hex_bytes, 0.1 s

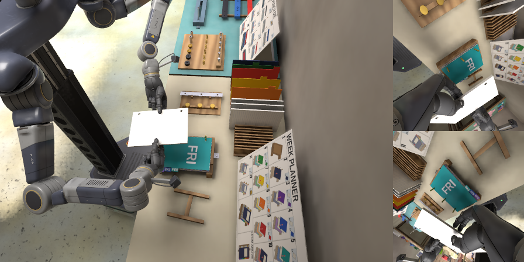R -167 737 429, 0 -3 100, 8 100 3, 16, tips 15 30 124, 24 61 125, 6 60 126, -10 40 66, -21 39 60. L -168 732 569, 8 0 -100, -14 -99 -1, 0, tips 15 -42 124, 21 -55 126, 6 -55 124, -10 -43 56, -22 -42 51. Base. Camera 956, -4 84 55, 100 5 0

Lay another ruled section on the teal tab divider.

807802806800800800EC28008148008007E98008007E0801800800800800800800800800800800800800FE8800800800800800800800800800800800800800800800800800800
